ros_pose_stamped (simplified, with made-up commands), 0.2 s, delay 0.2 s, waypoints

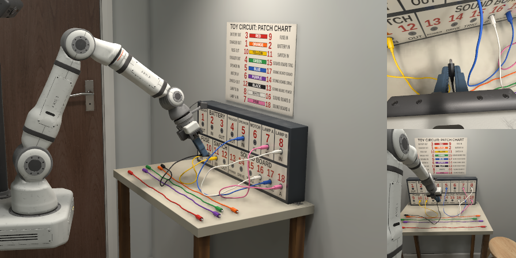R 633 106 113, 50 -6 -86, 15 -98 15, 11. Base. Camera 327 -1771 592, 14 97 -20, 99 -14 1
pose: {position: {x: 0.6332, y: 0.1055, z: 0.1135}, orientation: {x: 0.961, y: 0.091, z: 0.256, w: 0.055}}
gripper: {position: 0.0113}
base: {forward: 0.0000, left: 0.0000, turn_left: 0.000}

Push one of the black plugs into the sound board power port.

pose: {position: {x: 0.6978, y: 0.1364, z: 0.0634}, orientation: {x: 0.949, y: 0.167, z: 0.264, w: 0.041}}
gripper: {position: 0.0000}
base: {forward: -0.0002, left: 0.0000, turn_left: 0.000}
